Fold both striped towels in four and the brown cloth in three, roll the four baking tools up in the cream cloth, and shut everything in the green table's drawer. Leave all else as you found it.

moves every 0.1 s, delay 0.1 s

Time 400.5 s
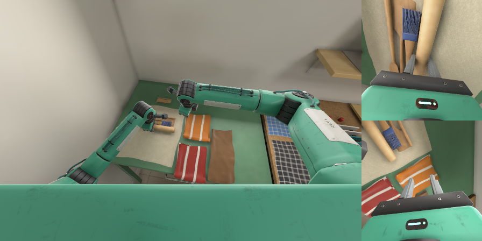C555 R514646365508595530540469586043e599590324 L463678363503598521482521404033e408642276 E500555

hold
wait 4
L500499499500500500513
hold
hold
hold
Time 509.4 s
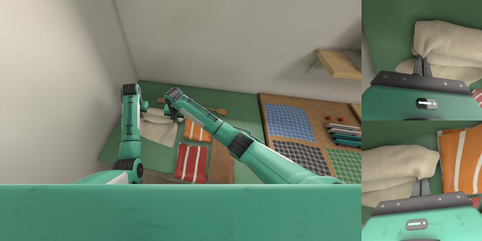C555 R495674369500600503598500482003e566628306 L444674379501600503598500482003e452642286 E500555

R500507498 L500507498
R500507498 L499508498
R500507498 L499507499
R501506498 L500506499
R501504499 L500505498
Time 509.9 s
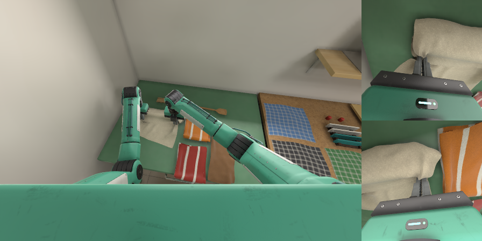C555 R495678368500600503598500481003e565629305 L444678379501600503598500482003e451643285 E500555

R501502499 L500503498
R500501499 L500501499
hold
hold
hold
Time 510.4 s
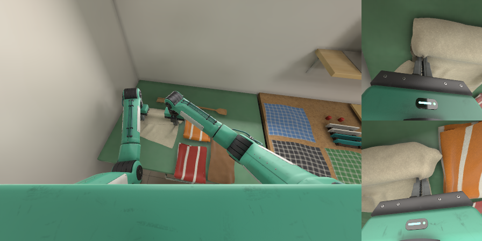C555 R495680368500600503598500481003e565629304 L444680378501600503598500482003e451643285 E500555

hold
hold
R500500499 L500500499
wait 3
R501499499500500500540 L500499499500500500540
R503499499 L499499500500500500540
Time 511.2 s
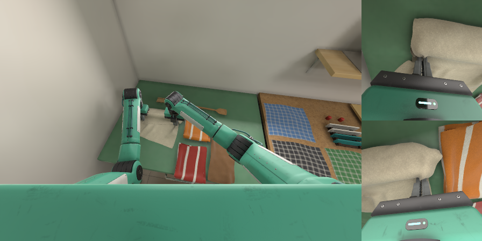C555 R495680368500600503598500481005e565629304 L443680378501600504598500482005e451643285 E500555

R504499499 L498499500500500500529
R503499498 L497499500
R503499498 L497499499
R503499499 L497499500
R504499499 L498499500
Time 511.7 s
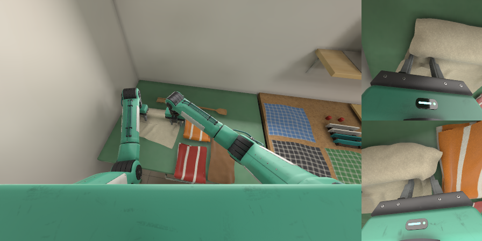C555 R497680368500600503598500481043e566629304 L442680379501600503598499482044e450643285 E500555

R504500498 L498499500
hold
L499499499
hold
hold
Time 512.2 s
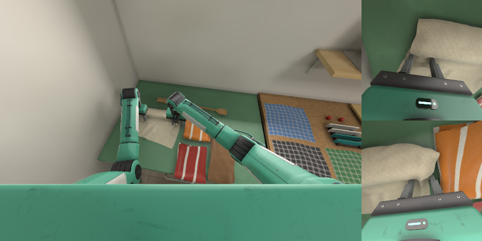C555 R498680368500600503598500481043e567630303 L441680379501600503598499481044e450643285 E500555

hold
hold
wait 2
R501498500 L501497500
R501496500 L501495500
R501494500 L501494500500500501500
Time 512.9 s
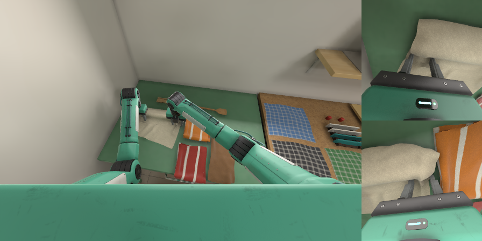C555 R498680368500600503598500481043e567630303 L441679379501600503598499482044e450643285 E500555

R500493500 L501493500
R500492500 L501492501
R500492500 L500492501
R501494500 L500493500
R501496500500499500500 L500495499
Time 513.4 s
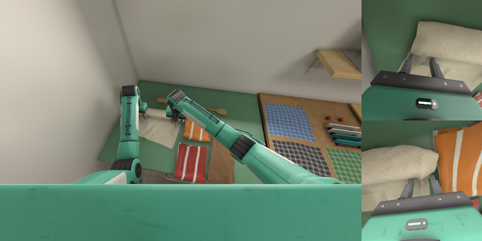C555 R498676368500600503598500481043e567629304 L441676380500600503598500482044e450642286 E500555

L501497499
R500498499
hold
hold
hold
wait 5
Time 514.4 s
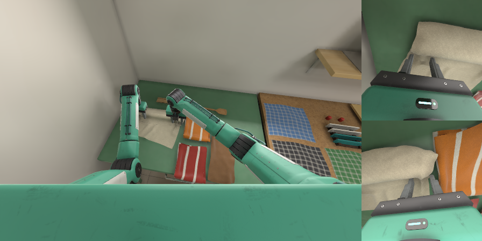C555 R498676369500600503598500482043e568629305 L442675380500600503598500482044e450642287 E500555

hold
hold
hold
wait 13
R498499500
R496499501 L502499499
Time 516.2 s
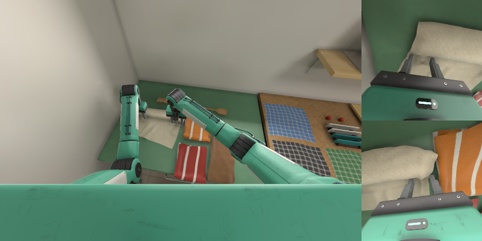C555 R498676369500600503598500482043e568629305 L441675380500600503598500482044e450642287 E500555

R493499502 L503499499
R490499502 L504499499
R487499503499500500500 L505499499
R485500504 L505499499
R485500505499501500500 L505500499499500500500
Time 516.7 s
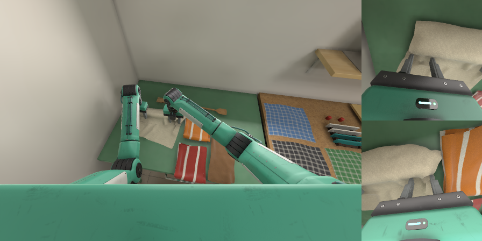C555 R494676370501600502598500482043e563627306 L443675380500600503598500482044e451642287 E500555

R486501504499500501500 L505501499
R491504502499500501500 L504504499
R496507500499500500500 L502507499
R499507500 L501506499
R500505500 L500504499
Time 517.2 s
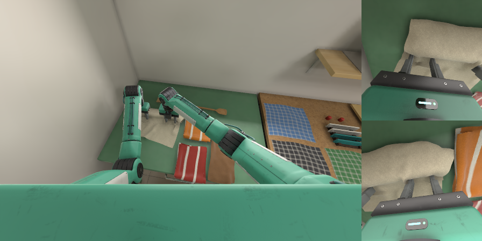C555 R488678372500600500598500481043e556625308 L445678380500600502598500482044e452642287 E500555

L500502499
hold
hold
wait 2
R501500499 L500500499
R501501499
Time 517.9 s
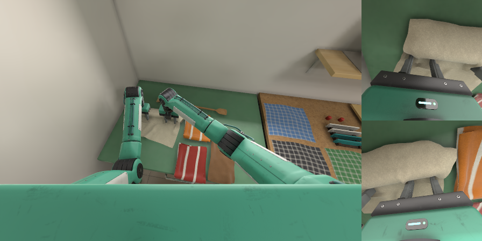C555 R488680372500600500598500482043e556625308 L445679380500600502598500482044e452642286 E500555

L500501499
R500500499 L501501500
R500500499 L501502499
hold
R501501499
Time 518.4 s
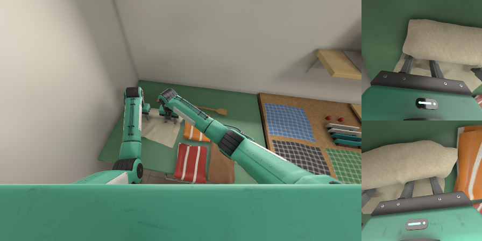C555 R488680372500600500598500482043e555625307 L445680380500600502598500482044e452642286 E500555

L500500499
hold
hold
hold
hold
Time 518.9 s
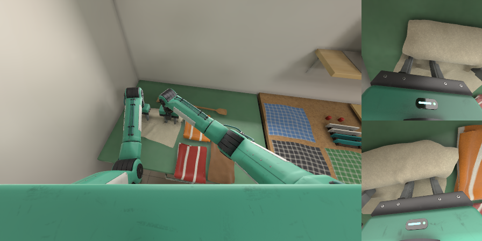C555 R488680372500600500598500482043e556625307 L445680380500600502598500482044e452642286 E500555

hold
hold
hold
R500500499 L500501499
R500501499
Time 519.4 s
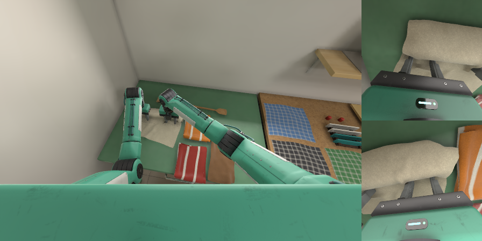C555 R488680372500600500598500482043e556625307 L445680380500600502598500482044e452642286 E500555

hold
hold
hold
hold
R500501499500500500497 L501501499499500500497
hold
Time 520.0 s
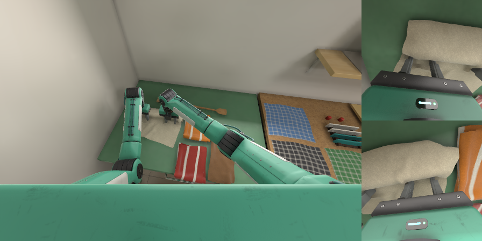C555 R488681372500600500598500482040e555625308 L445680380500600502598500482042e452642287 E500555

R500501499500500500497 L501501499500500500497
hold
R501501499500500500497 L501501499500500500497
hold
R501501499500500500497 L501501499500500500497
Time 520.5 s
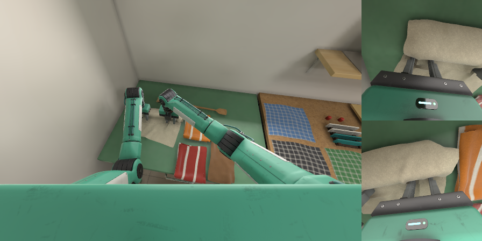C555 R488681372500600500598500482035e555625308 L445680380500600502598501482036e452642286 E500555

hold
R500501499500500500497 L501501499500500500497
hold
R500501499500500500497 L501501499500500499497
hold
